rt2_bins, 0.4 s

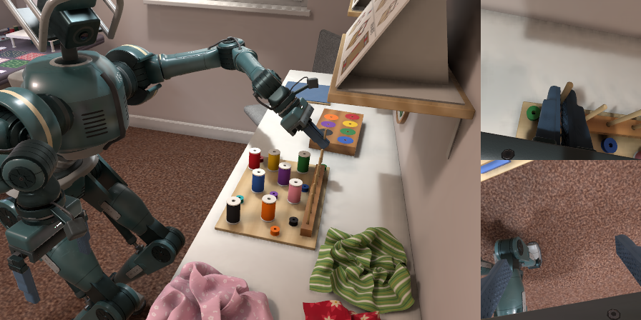R 336 -424 59, 0 0 -100, 0 -100 0, 110. L 668 150 103, 77 3 -64, 4 -100 -1, 4. Base. Camera 793 -769 571, -31 81 -50, 93 37 3

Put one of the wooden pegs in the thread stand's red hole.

0 128 128 128 128 128 128 0 129 190 144 128 128 128 255 128 128 128
